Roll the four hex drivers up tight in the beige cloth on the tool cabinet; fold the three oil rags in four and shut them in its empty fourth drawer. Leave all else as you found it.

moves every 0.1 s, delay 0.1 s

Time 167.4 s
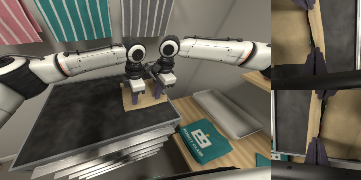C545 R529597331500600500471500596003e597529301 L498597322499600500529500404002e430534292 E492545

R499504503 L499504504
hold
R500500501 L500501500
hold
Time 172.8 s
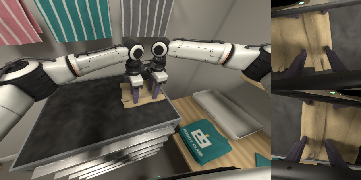C545 R524601341500600500472500596058e590531304 L498601333499600500529500404058e435537293 E492545

hold
L500500501
hold
hold
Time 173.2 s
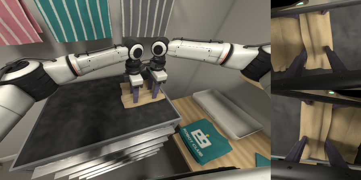C545 R524601341500600500472500596058e590531305 L498600333499600500529500404058e435537293 E492545

R500497500500500500503 L500498500
R500494500500500500506e498492500 L501494500501500500505
R500490500e498491500 L501490500
R500488499500499499508 L501488499500500499507
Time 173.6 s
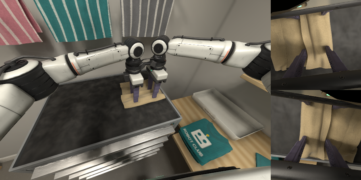C545 R524598341500600500472500596064e590528304 L498598333499600501529501404058e435536293 E492545

R501492495 L502492495
R502498490500500500500 L503498490500500500509
R504501486 L505501486e496497499
R505501485 L505502485
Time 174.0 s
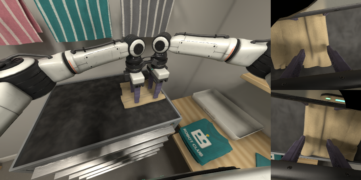C545 R525596337501600500471500596066e592528303 L499596329500600501529501404067e434534292 E492545

R504503489 L503503490
R501506495499500500503 L501506496
R500512499 L500512499
R500515501500500500500 L500515500
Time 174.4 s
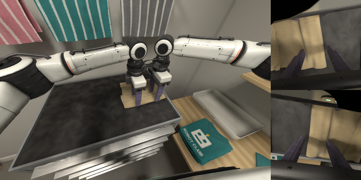C545 R526599334500600500471500596066e594529303 L500599327500600501529501404067e433535292 E492545

R500513501 L500513500
R500509500 L500508500
L500504500
R500501500
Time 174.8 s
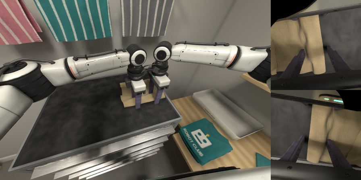C545 R526603335500600500471500596069e594531303 L500603327500600500529500404067e433537292 E492545

hold
R500500500500500500494 L500500500500500500494
hold
hold
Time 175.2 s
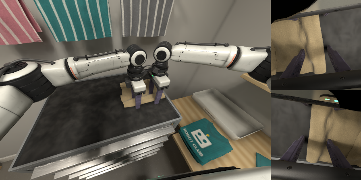C545 R526603335500600500471500596063e594531303 L500603327500600501529500404067e433538292 E492545

hold
hold
hold
R500500500500500500494 L500500500500500500494
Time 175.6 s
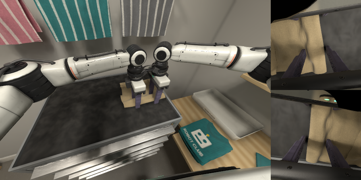C545 R526603335500600500471500596063e594531303 L500603327500600501529500404061e433538292 E492545

hold
R500500500500500500495 L500500500500500500497
hold
R500500500500500500494 L500500500500500500494
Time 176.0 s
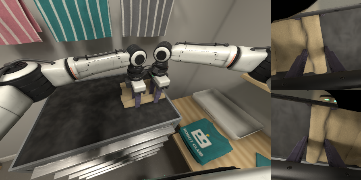C545 R526603335500600500471500596052e594531303 L500603327500600501529500404052e433538292 E492545

hold
R500500500500500500497 L500500500500500500497
hold
hold
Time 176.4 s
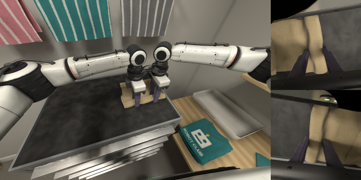C545 R526603335500600500471500596043e594531303 L500603327500600501529500404043e433538292 E492545

hold
R500500500500500500494 L500500500500500500494
hold
R500500500500500500497 L500500500500500500497
hold
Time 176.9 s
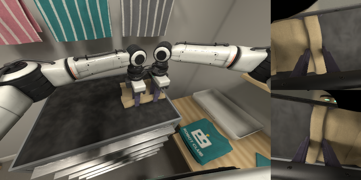C545 R526603335500600500471500596034e594531303 L500603327500600500529500404035e433538292 E492545

hold
hold
R500500500500500500494 L500500501500500500494
hold
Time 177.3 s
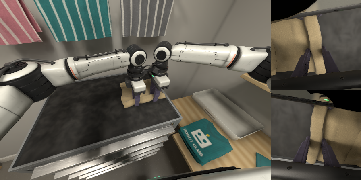C545 R526603335500600500471500596028e594531303 L500603327500600500529500404029e433538292 E492545

L500500500
hold
hold
hold
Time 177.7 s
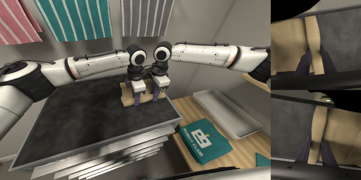C545 R526603334500600500471500596028e594531303 L500603327500600500529500404029e433538292 E492545

hold
hold
hold
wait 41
R500500500500500500494 L500500500500500500494
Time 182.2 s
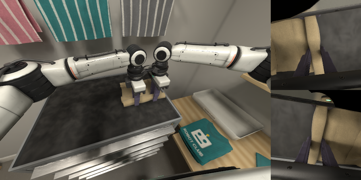C545 R526603335500600500471500596028e594531303 L500603327500600500529500404029e433538292 E492545

hold
hold
R500500500500500500497
L500500500500500500494
hold
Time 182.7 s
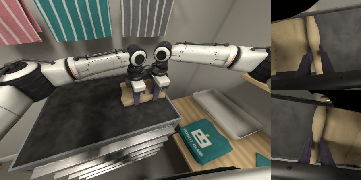C545 R526603335500600500471500596021e594531303 L500603327500600500529500404020e433538292 E492545

hold
hold
R500500500500500500494 L500500500500499500494
hold
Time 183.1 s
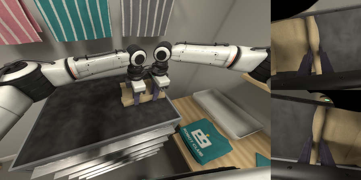C545 R526603335500600500472500596019e594531303 L500603327500600500529500404019e433538292 E492545

R500500500500499500494
L500502501500500500494
hold
L500502500500500500504
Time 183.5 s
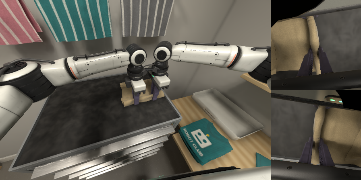C545 R526602335500600501471499596017e594531303 L500602327500600500529500404017e433537293 E492545

hold
hold
hold
hold
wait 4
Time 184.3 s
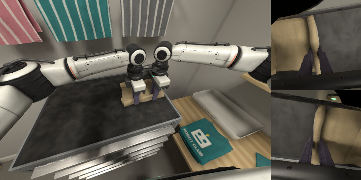C545 R526602335500600501471499596017e594531303 L500602327501600500529500404017e433537292 E492545

R501502499498500500504 L500502500499501500500
R502502496495500500500 L500501499497500498500
R502501494491500500500 L501500496494500496500
R503500492489500500500 L501500494492500495500
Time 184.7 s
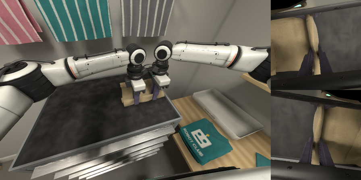C545 R526602335499600498472502596016e594531303 L501602326502600498529497404016e433538292 E492545

R503499491488500499500 L502500494491499495500
R503499490487500499500e491500504 L502500493490499494500
R502500490487500499500 L501499493490498494500
R502499491487500499500 L501499493490498494500
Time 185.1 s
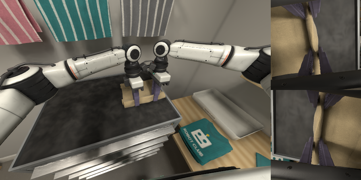C545 R527602331500598479473520594016e590532305 L502602323511598482527480406016e432542292 E492545

R503499490487501499500 L502500493490498495500
R503499490488501500500 L502500493490498495500
R503499490488501500500 L502500492490498494500
R503499491488501499500 L502500490489498494504
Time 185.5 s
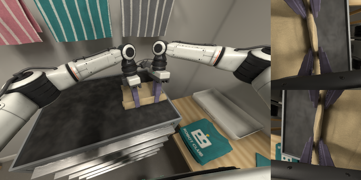C545 R528601327500593462474537589016e586535306 L503601320520593469527464411016e432545292 E492545

R503499491488501499500 L502500490489499494500
R503499491488501499500 L503500490489499494500
R504499491488501500500 L503500490489499494500
R504499491488501500500 L502500490490499495500
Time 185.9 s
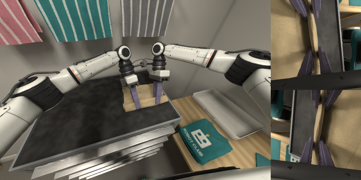C545 R529600323501584446476553582016e582538308 L504600316528585455525448418016e434549292 E492545

R503500493491501499500e493501502 L501501492492499496500
R502500496495500499500e495497501 L500501495495499497500e498504499
R502500498498500500500e498498500 Le498501500
R502501500
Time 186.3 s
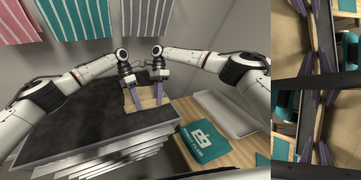C545 R530600320501577437477562575016e580538308 L505600313533578448523439424016e434551291 E492545

hold
hold
R502502501500500500510 L499503499500500500510
R502502501501500500511 L499504499500500500511
